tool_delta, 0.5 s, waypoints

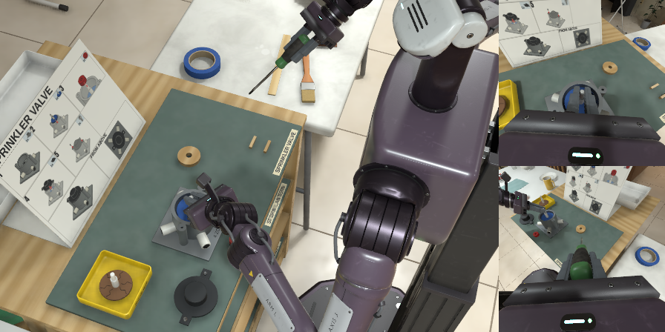R 122 1162 1171, -69 64 -33, -42 1 91, 29. L -115 1305 837, -52 60 61, 77 0 64, 9. Base. Camera 1434, 1 81 58, 100 -1 0

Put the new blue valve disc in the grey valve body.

R500500500500500500471 L482500514500500500491 B500500500
